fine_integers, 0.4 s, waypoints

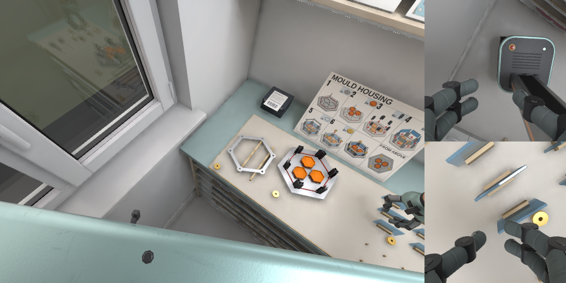R 355 -582 96, -1 0 -100, -86 -51 1, 20, tips 0 -19 146, 12 18 147, -12 18 147. L 131 239 107, 0 0 -100, 0 -100 0, 38, tips 0 28 146, 12 -27 147, -12 -27 147. Base. Camera 118 8 826, 51 8 -86, 15 -99 0
35498,-58229,9590,27226,-15596,-209,1959,0,-1892,14570,1151,1778,14682,-1151,1777,14668,13071,23918,10689,-31387,-12,4,3834,0,2845,14566,1151,-2699,14660,-1152,-2699,14660,0,0,0

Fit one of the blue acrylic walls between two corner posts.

32645,-62524,9155,30911,-5545,-88,1921,0,-1890,14575,1151,1743,14637,-1151,1742,14623,13082,23950,10682,-31392,-10,15,3837,0,2819,14560,1152,-2675,14695,-1151,-2675,14695,-13,13,2
